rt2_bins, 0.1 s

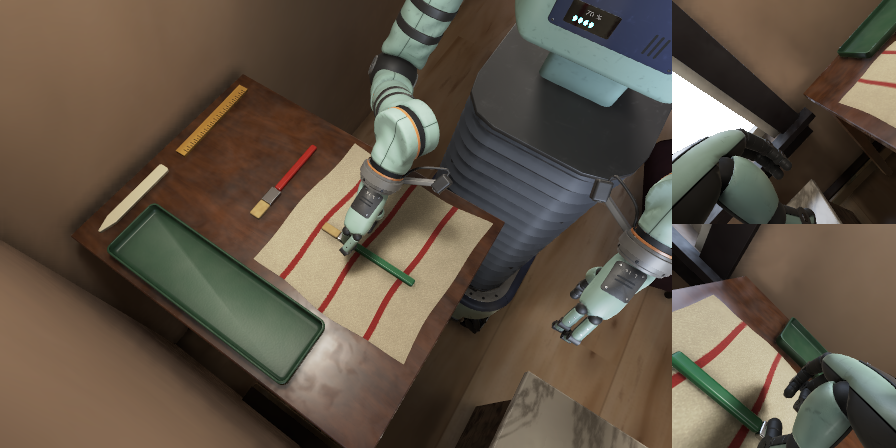R 475 -160 48, 0 1 -100, 100 -9 0, 15, tips 14 20 91, 14 59 91, 5 36 62. L 430 144 131, 0 0 -100, -100 -1 0, 42, tips 13 -12 104, 18 -66 105, 4 -67 105. Base. Camera 742 -34 703, -37 -24 -90, -58 82 2

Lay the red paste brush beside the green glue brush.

0 127 117 128 127 129 105 206 128 128 128 128 128 128 128 128 128 128 128 128 128 128 128 121 128 128 128 128 128 128 128 128 128 128 128 128
